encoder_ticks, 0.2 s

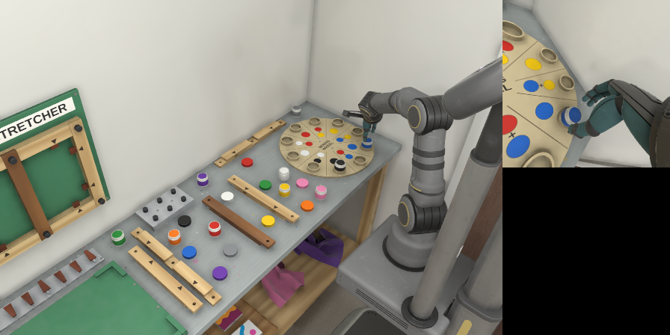R joints 38 13 6 111 -45 35 73, 411 -297 64, 0 0 -100, 29 -96 0, 49, tips 13 8 105, 18 70 106, 3 70 106. Torso joints 495. Base. Camera -206 893 1019, 54 -53 -65, -71 -70 -1
2481,2192,2112,3312,1534,2446,2878,49,13,8,105,18,70,106,3,70,106,495,0,0,2048

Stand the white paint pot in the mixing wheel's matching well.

2462,2151,2130,3319,1558,2492,2874,50,13,8,105,18,70,106,3,70,106,495,0,0,2048
